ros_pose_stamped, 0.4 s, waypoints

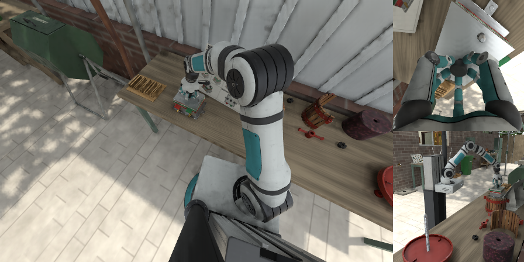R 537 422 128, 13 17 -98, -82 58 -1, 35, tips 0 -25 146, 26 -8 147, 15 21 146, -15 20 146, -24 -8 146. Base. Camera 1 207 778, 42 13 -90, 29 -96 0
pose: {position: {x: 0.5375, y: 0.4216, z: 0.1284}, orientation: {x: -0.458, y: 0.882, z: 0.047, w: 0.099}}
gripper: {position: 0.0352}
thumb: {thumb_x: 0.0000, thumb_y: -0.0252, thumb_z: 0.1459}
index: {index_x: 0.0256, index_y: -0.0078, index_z: 0.1467}
middle: {middle_x: 0.0155, middle_y: 0.0213, middle_z: 0.1464}
ring: {ring_x: -0.0149, ring_y: 0.0205, ring_z: 0.1463}
little: {little_x: -0.0239, little_y: -0.0076, little_z: 0.1462}
base: {forward: 0.0000, left: 0.0000, turn_left: 0.000}

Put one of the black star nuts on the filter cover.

pose: {position: {x: 0.5367, y: 0.4217, z: 0.1795}, orientation: {x: -0.458, y: 0.882, z: 0.047, w: 0.098}}
gripper: {position: 0.0589}
thumb: {thumb_x: 0.0000, thumb_y: -0.0373, thumb_z: 0.1466}
index: {index_x: 0.0360, index_y: -0.0121, index_z: 0.1464}
middle: {middle_x: 0.0227, middle_y: 0.0306, middle_z: 0.1460}
ring: {ring_x: -0.0222, ring_y: 0.0309, ring_z: 0.1459}
little: {little_x: -0.0353, little_y: -0.0111, little_z: 0.1467}
base: {forward: 0.0001, left: 0.0000, turn_left: 0.000}
